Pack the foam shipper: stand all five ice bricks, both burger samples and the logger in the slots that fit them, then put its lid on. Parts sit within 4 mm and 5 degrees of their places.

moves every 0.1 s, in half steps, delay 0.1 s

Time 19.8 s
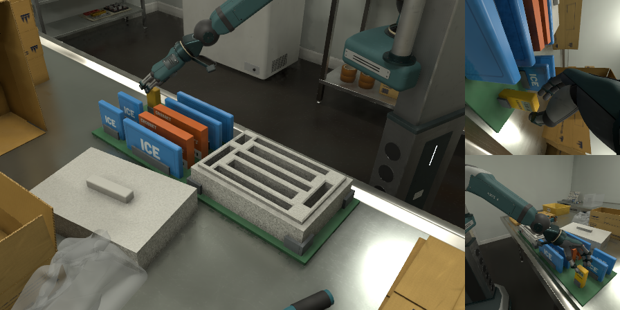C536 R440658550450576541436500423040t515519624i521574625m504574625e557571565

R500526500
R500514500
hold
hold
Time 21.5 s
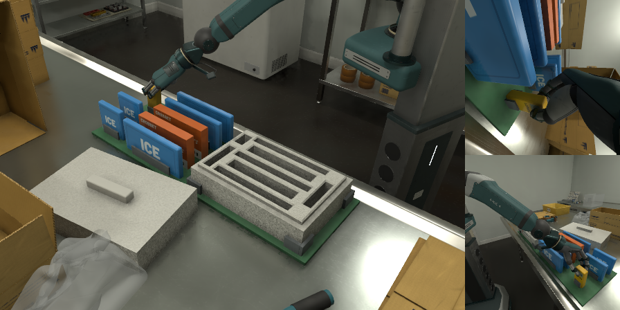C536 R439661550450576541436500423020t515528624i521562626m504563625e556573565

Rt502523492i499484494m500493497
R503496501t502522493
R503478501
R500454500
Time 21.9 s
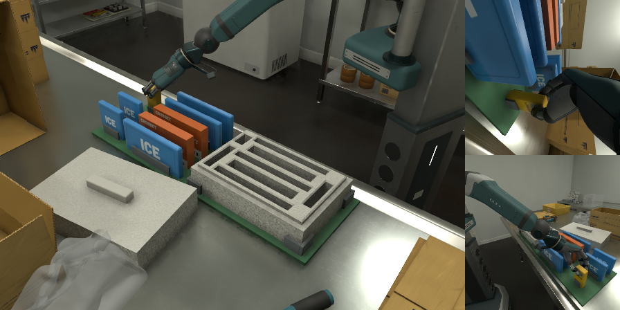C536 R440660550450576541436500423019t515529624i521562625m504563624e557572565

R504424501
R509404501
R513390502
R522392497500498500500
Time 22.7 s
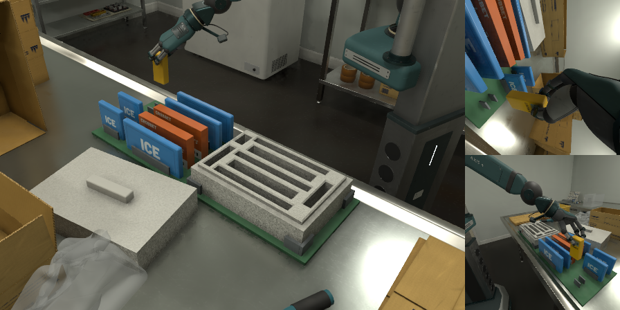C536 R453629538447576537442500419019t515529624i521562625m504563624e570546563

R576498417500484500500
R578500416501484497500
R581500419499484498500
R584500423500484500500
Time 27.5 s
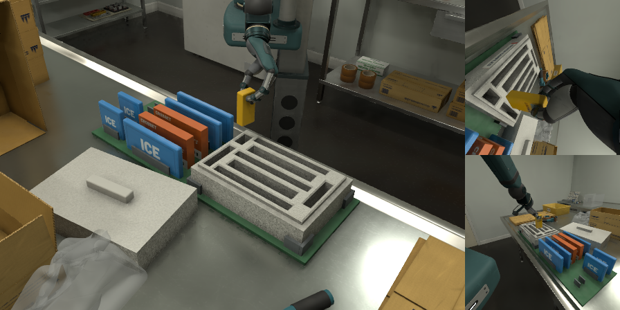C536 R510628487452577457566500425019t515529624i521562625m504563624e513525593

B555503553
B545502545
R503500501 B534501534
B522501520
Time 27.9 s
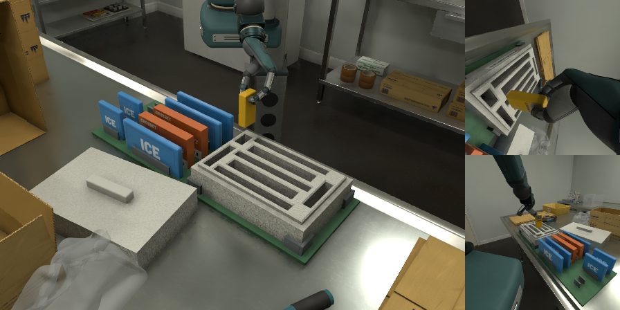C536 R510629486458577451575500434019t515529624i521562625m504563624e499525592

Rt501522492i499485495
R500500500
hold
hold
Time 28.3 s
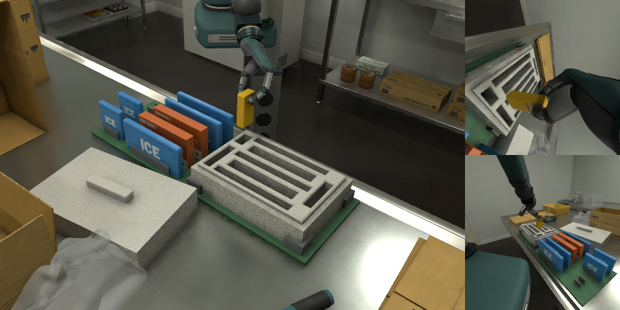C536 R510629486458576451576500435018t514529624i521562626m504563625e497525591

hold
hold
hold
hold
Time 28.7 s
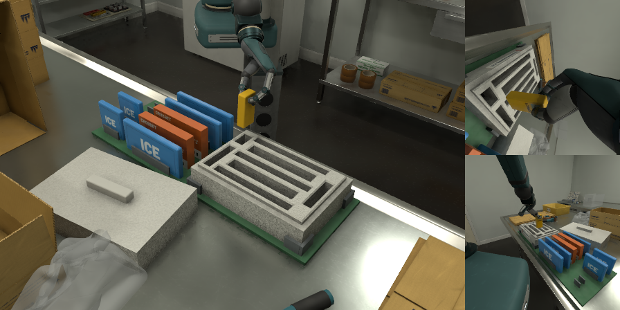C536 R510629486458576451576500435018t514529624i521562626m504563625e498525591

hold
R497506516490498501500
R495518529479498500500
R495536535475498500500
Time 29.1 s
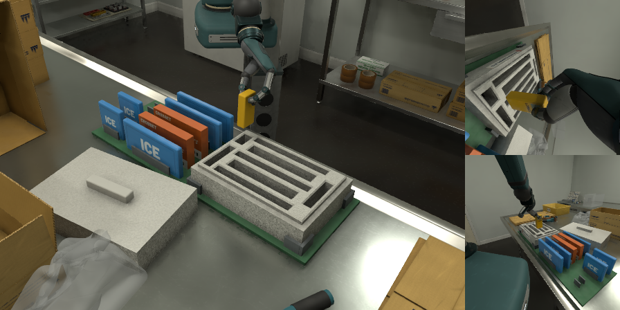C536 R510630489459573445577496436018t514529624i521562626m504563625e498525592

R495550529475498500500
R497552522479498498500t503521493i500484494
R499542515483500499500
R499530509
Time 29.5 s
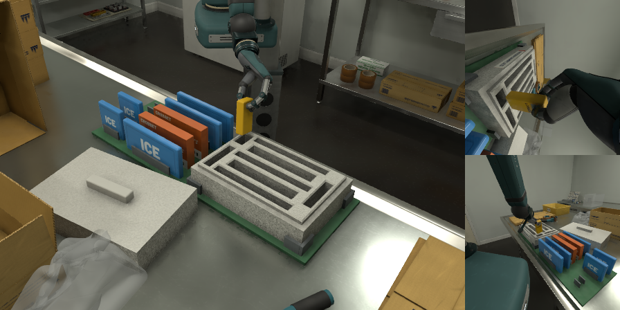C536 R509639493460564434577485438018t514529624i522562625m504563625e499529585

R499522503
R500516500500500500500
R500512500
R499508504
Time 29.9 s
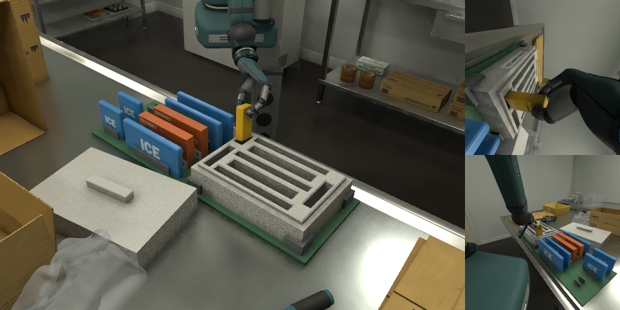C536 R509643493460563434577485439018t514529624i522562625m504563625e499532582

R497504505
R500502506
R502504506
R501506504
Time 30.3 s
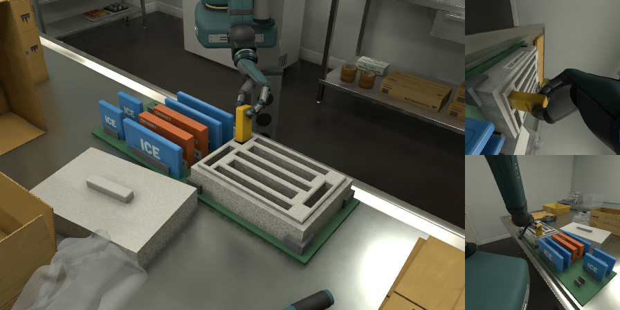C536 R509644494460563434577484439018t515529624i522562625m504563624e499532582

R500510500
hold
hold
hold
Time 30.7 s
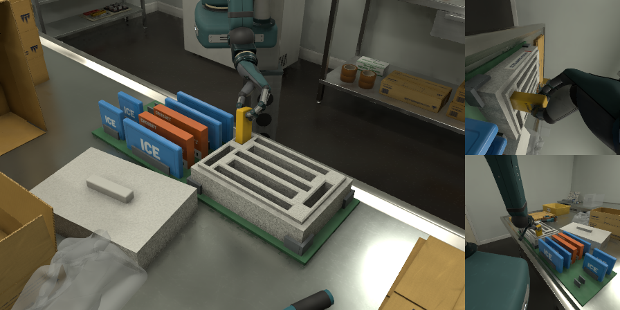C536 R509645494460563433577484439018t515529624i522562625m504563624e500533581

R503506497509500501500
R503512491518500503500
R501520485524502503500
R500528481525502500500t504522493
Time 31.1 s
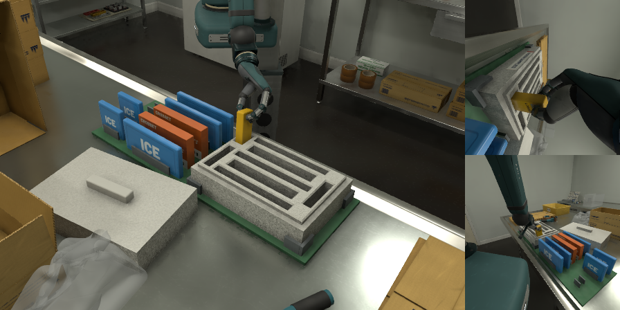C536 R509647492459569440577491437018t514529624i522562625m504563624e499533581

R500536481525504500500
R501536483521504500500
R501528489513502500500
R499522498
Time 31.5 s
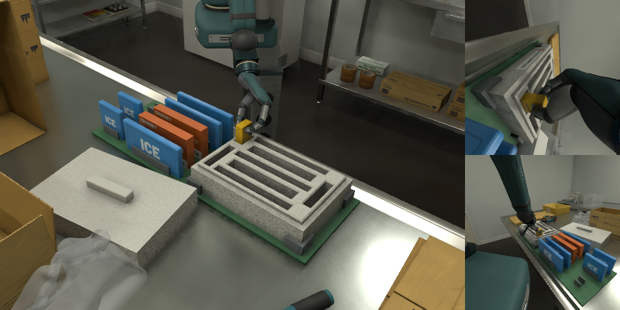C536 R509655489458577451576500435019t515529624i522562625m504563624e500537577

R500512500
hold
hold
hold
hold
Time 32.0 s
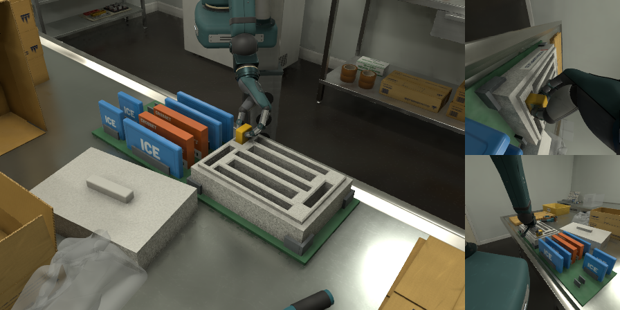C536 R509656489458577451576500435019t515529624i522562625m504563624e500538576

R500500500t502517495i498488496m500495499
Rt501506499i499496499m500498500
Rt500499500i500501500m500501500
Rt500497500i501503500m500503500
Rt500496500i501505500m500505500
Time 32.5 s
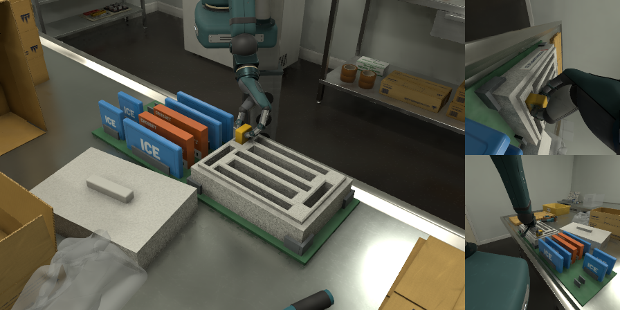C536 R509656489458577451576500435023t515527624i522564626m504564625e500538576

Rt500496500i500507500m500506500
Rt500498500i499505500m500504500
Ri499502500
R500496500
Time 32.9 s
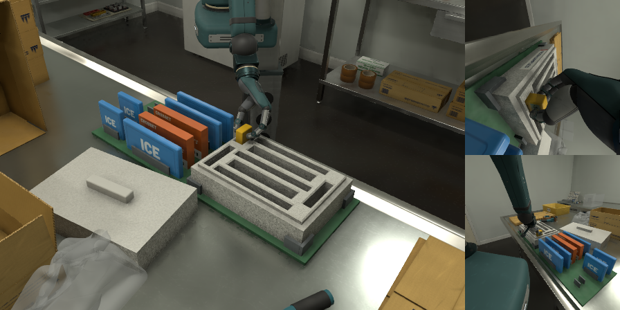C536 R509656489458577451576500435031t515524624i522570626m504570625e500538576

R500480500
R501462496
R500450475
R501450445
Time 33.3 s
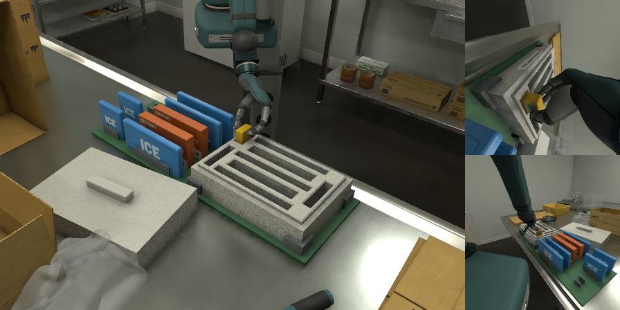C536 R509651488458577451576500435031t515524624i521570626m504570625e499535579

R500468416498502501500
R501486399
R501496392497500503500
R501496391
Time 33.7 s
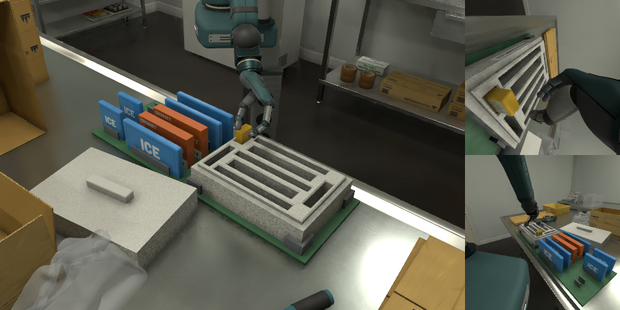C536 R509645468457576451575501434031t515524624i521570626m504570625e499542573

R501498392496500501500
R500498395494500502500
R499498406
R500498420496500501500
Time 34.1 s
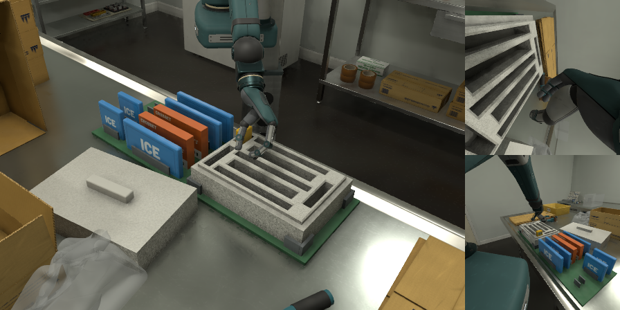C536 R509645449456574450575501434031t515524624i521570626m504570625e499556564

R500498454
hold
hold
hold
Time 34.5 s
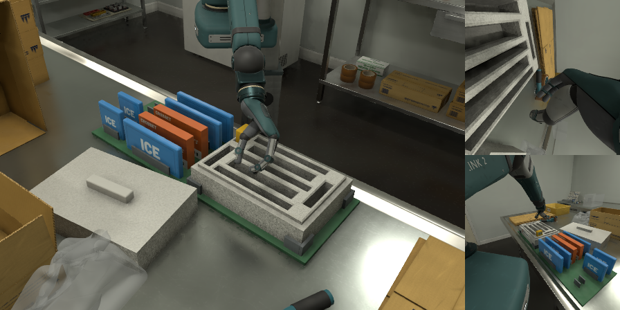C536 R508645440455574449575500434031t515524624i521570626m504570625e499561561

hold
B497500496
B493500490
B487500484
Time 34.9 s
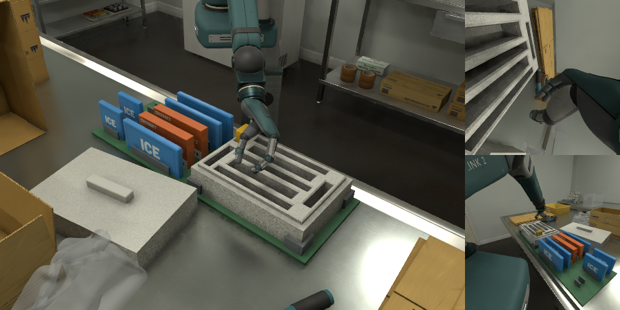C536 R507645440455573450574500433031t515524624i521570626m504570625e499561561

B482500480
R500500500 B476500475
R500500500 B471500470
B466501463
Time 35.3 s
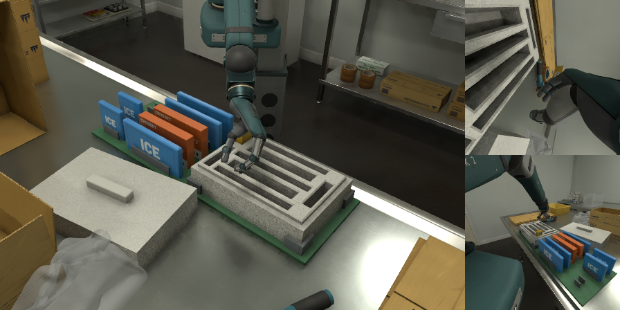C536 R498645441451573453569500427031t515524624i521570626m504570625e501561562

B461501456
R498500501 B457501451
B452501445
B449502438
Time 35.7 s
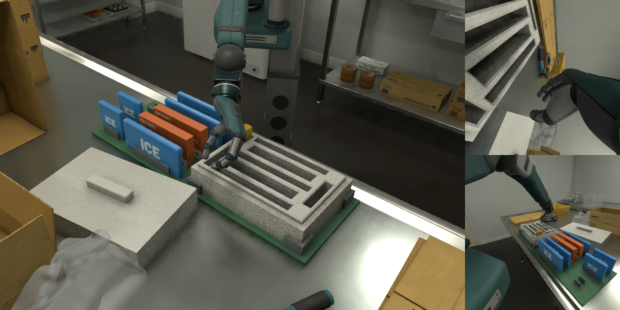C536 R486645444444573461557500418031t515524624i521570626m504570625e507561564

R498500501500500500500 B446502432
B443503427
B440503422
B437504418
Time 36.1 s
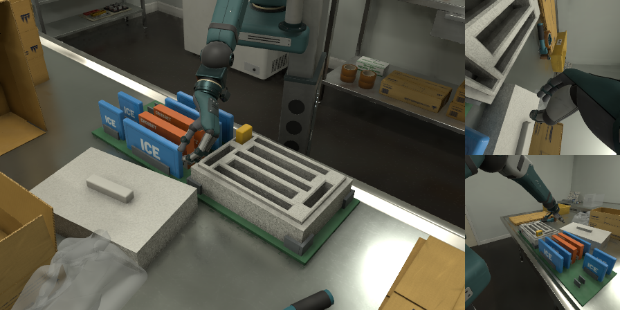C536 R469645452437573473539500408031t515524624i521570626m504570625e514561564

B435504416
R498500501 B434504413
B434505411
B433505409
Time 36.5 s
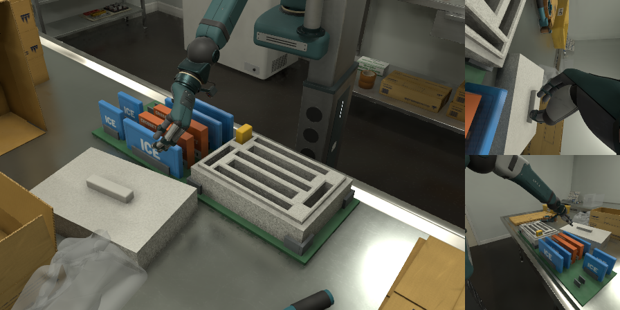C536 R452645464433573489516500401031t515524624i521570626m504570625e523561563

B432505410
B433505412
B434505412
R499500503 B435505414
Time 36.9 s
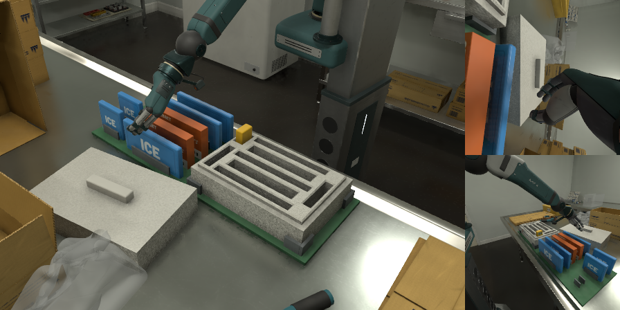C536 R437645483432573507490500400031t515524624i521570626m504570625e531561560

B437505417
B439505420
B442505424
R498500501 B445504428
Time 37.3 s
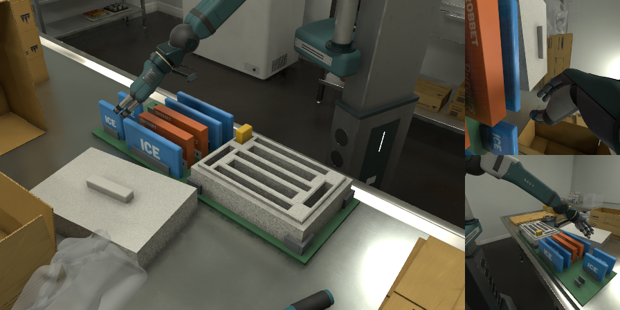C536 R428645503436573523467500406031t515524624i521570626m504570625e537561555

B448504434
B452504439
R500500500 B456503443
B461503450
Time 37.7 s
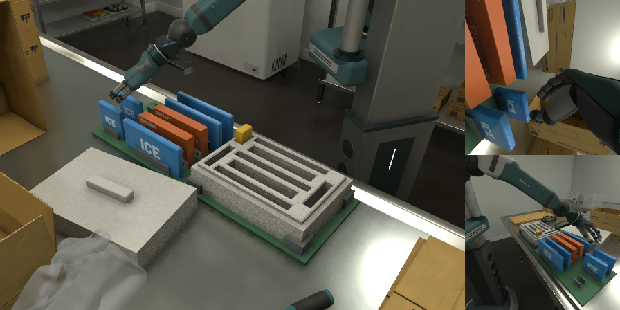C536 R424645520442573535449500414031t515524624i521570626m504570625e541561551

B466502457
R500500500 B471502464
B475502472
B481501478
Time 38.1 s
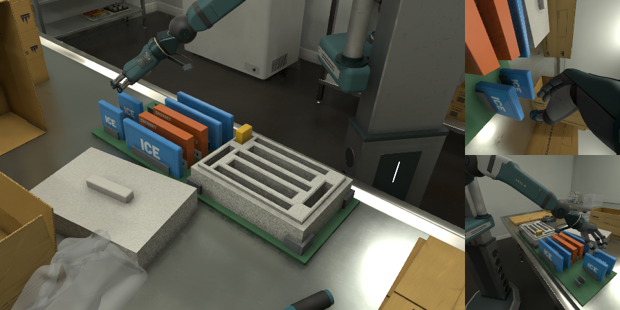C536 R423645532446573542438500421031t515524624i521570626m504570625e543561547

R502498499 B486501486
R501498497 B492501491
hold
R500500500
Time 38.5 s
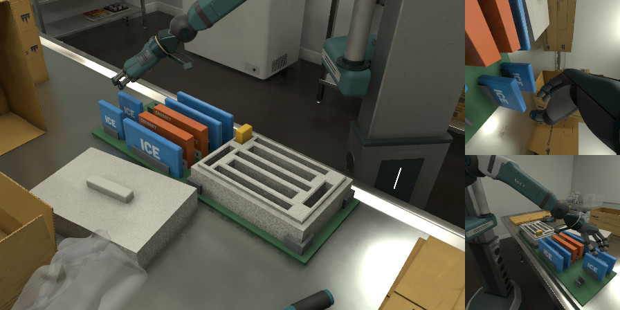C536 R424645533448573544436500423031t515524624i521570626m504570625e544561545

hold
hold
hold
hold
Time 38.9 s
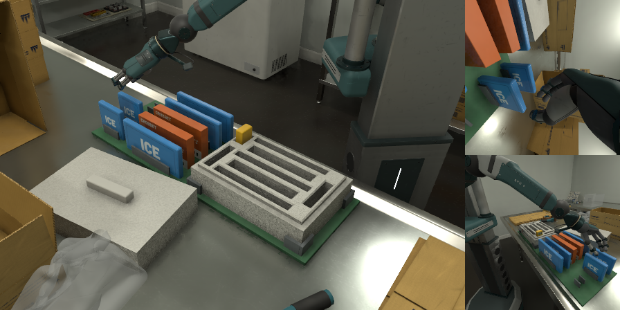C536 R424645534448573544436500423031t515524624i521570626m504570625e544561546

hold
hold
hold
R504516494t500499500i500501500m500501500
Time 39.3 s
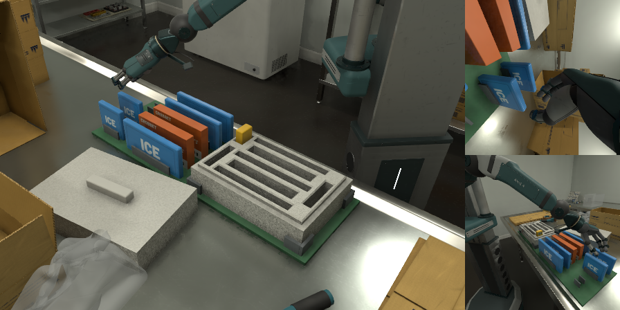C536 R423645534448573544435500424031t515524624i521570626m504570625e544561546

R509532489
R509540489499500498500
R506538494
R503538497500500500500
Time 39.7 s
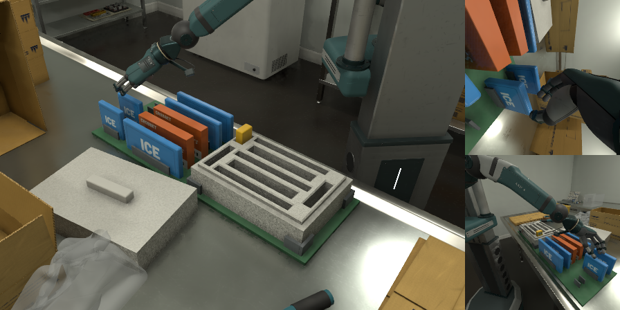C536 R425651533449574543436500423033t515523624i521571626m504571625e543564545

R502540499
R502534499
R502526499
R500514500
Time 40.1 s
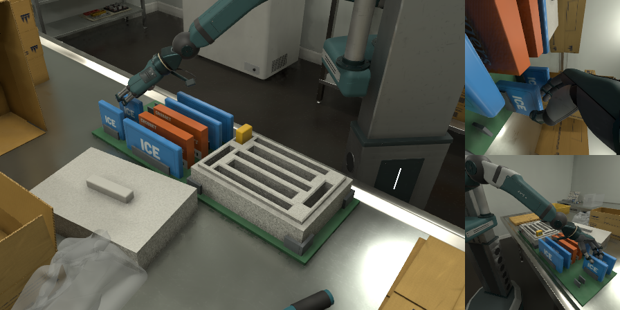C536 R425658532448574543436500423033t515523624i521571626m504571625e541568545

hold
hold
hold
Rt500505500i500494500m500495500
hold
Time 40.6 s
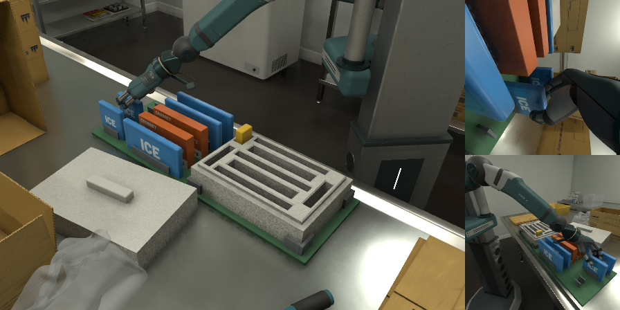C536 R425660532448574543436500423031t515524624i521570626m504570625e541569545

Rt500505500i500494500m500495500
Rt500504500i500494500m500495500
Rt500504500i500494500m500495500
Rt500504500i500493499m500495500
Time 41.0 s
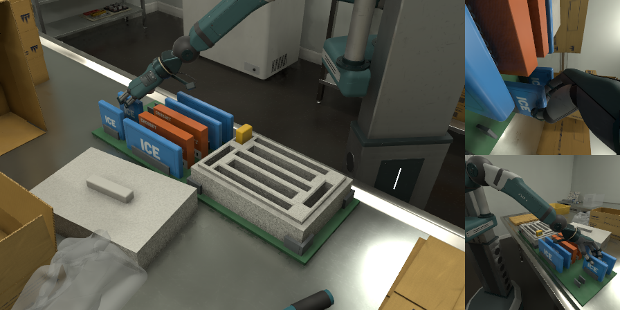C536 R425660532448574543436500423018t515529624i521562626m504563625e541569545

R502500499t500504500i500493499m500495500
Rt500499500i500499499m500495500
Rm500497500
Rt501510497i499494498m500498499
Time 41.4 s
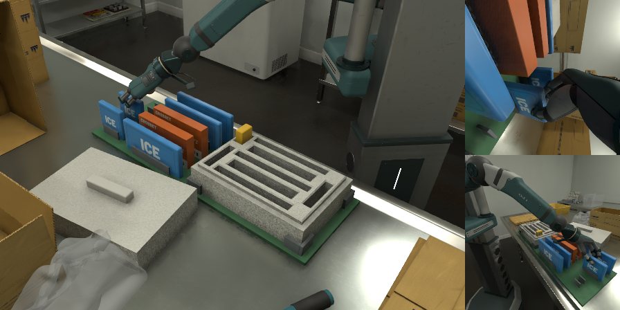C536 R425660532448574543436500423016t515528625i521560625m504559626e541569544

Rt502520494i499488496m501497497
Rt502525492i499485495m501494497
R500490500i499485494
R500474500t502522492m500493497
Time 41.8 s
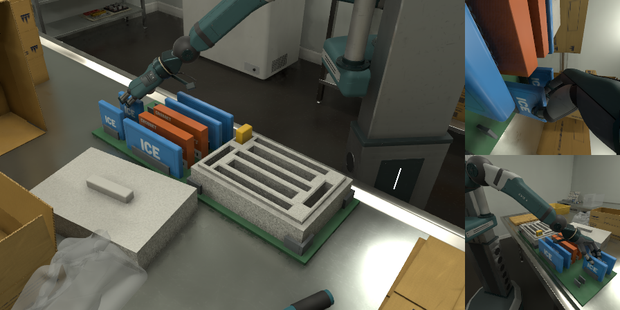C536 R425659532448574543436500423013t515532624i521559625m505560625e541569545

R500448500i499484494
R503426501m500492496
R509410501
R513402502
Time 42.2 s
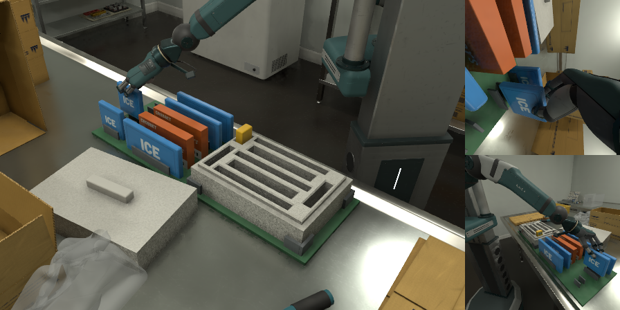C536 R426646532448574543436500423012t515532624i521559626m504559625e545560545

R519404494500498500500
R524412482500496500500
R526434464500494500500
R526460452500492500500
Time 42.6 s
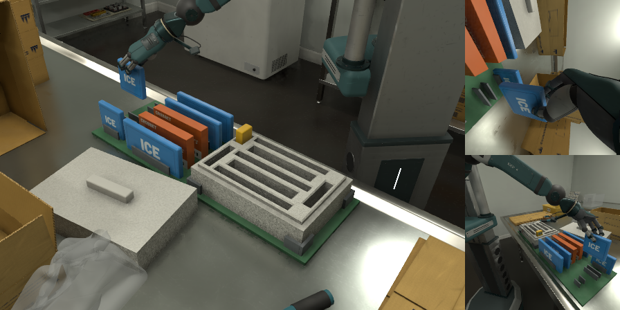C536 R430629529447574542438500422012t515532624i521559626m504559625e551548544

R522484457499494498500
R512494477
hold
hold
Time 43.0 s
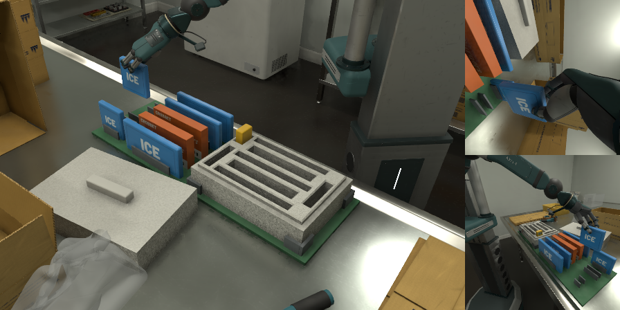C536 R433627523446574540440500420012t515532624i521559626m504559625e553546543

B500500500
B503500503
B508500508
B514500513
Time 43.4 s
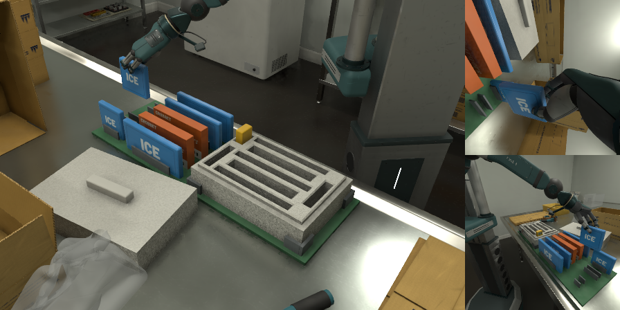C536 R433627520446574539442500419012t515532624i521559626m504559625e553546543

B520500516
B526500521
R502498499 B532500525
B537500529
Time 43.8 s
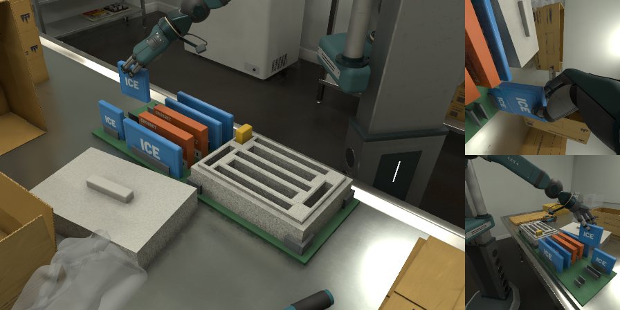C536 R434627514442574534450500414012t515532624i521559626m504559625e552546547

R500498500 B543500535
R500500500 B547501542
B552501549
R501500497 B556501554
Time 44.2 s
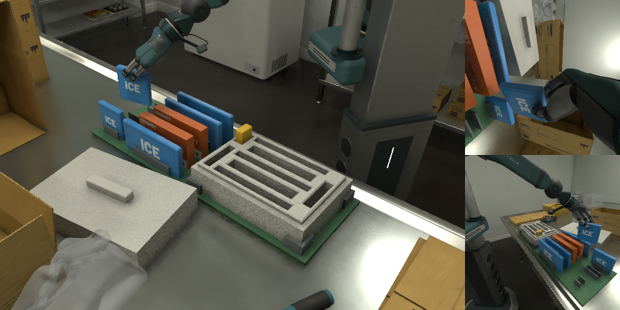C536 R436627508438574526461500408012t515532624i521559626m504559625e548546556

B560502559
R500498500500498500500 B564502566
B567503570
B570503574
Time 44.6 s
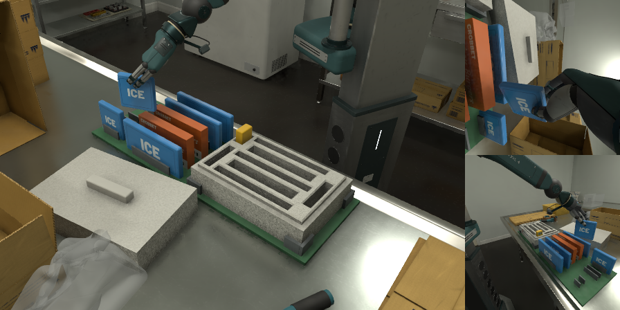C536 R440627500434574515478500402012t515532624i521559626m504559625e542546568

R502498499500500500500 B572504578
B575504581
B576505583
B577505583
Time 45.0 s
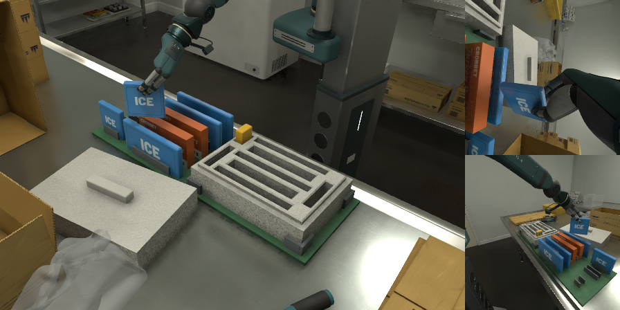C536 R448627490433574499501500400012t515532624i521559626m504559625e532546579

B577506583
B577506583
B577506582
B577506580
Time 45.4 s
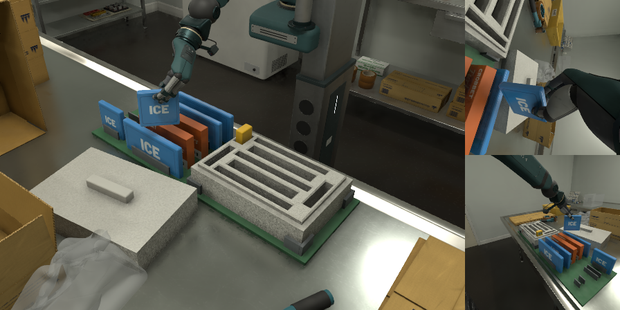C536 R458627481435574483525500403012t515532624i521559626m504559625e519546588

B575505579
B573505577
B570505575
R502500499 B568505573
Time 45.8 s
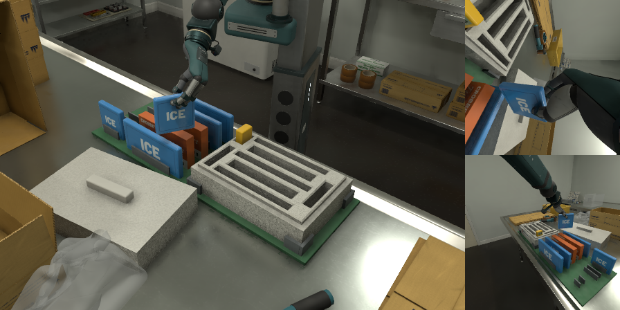C536 R470627476440574469546500411012t515532624i521559626m504559625e505546593

B565505568
B561504563
B557504558
R500498500 B553503555
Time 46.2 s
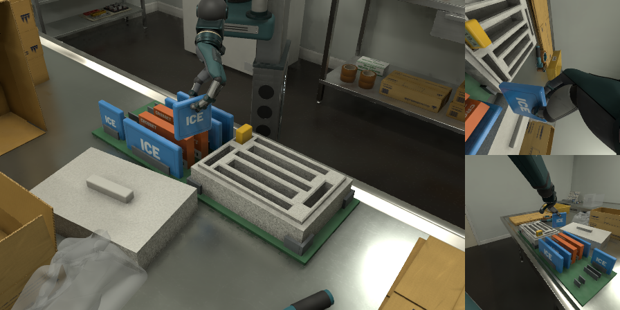C536 R480627473447574459562500421012t515532624i521559626m504559625e492546595

B548503551
B543503545
B538502539
B533502531
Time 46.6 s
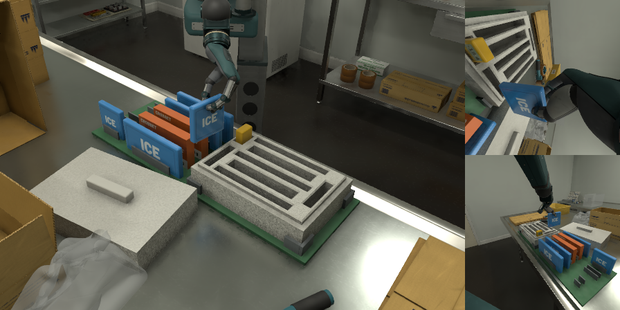C536 R488627473454574452572500431012t515532624i521559626m504559625e483546595

R498500501 B527501525
B521501519
B514501513
R499498503 B508501508
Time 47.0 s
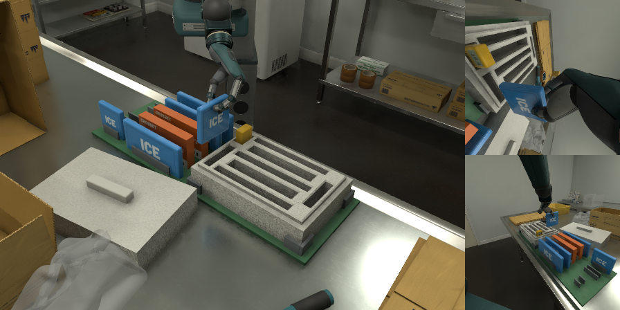C536 R490627473457574449577500436012t515532624i521559626m504559625e478546594

hold
hold
hold
R513506500491498499500 B500500500
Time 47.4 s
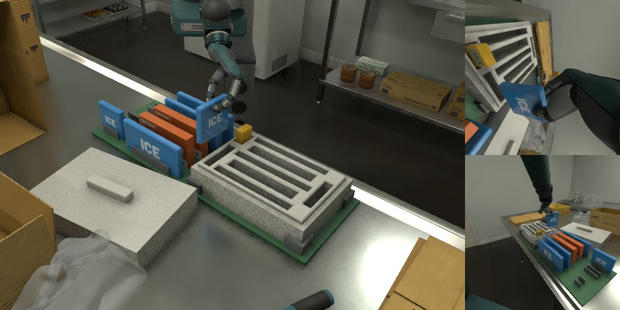C536 R490627473457574448576500436012t515532624i521559626m504559625e477546594

R521516502482498495500
R520532508475498495500
R511544513475498495500
R503546516480500496500
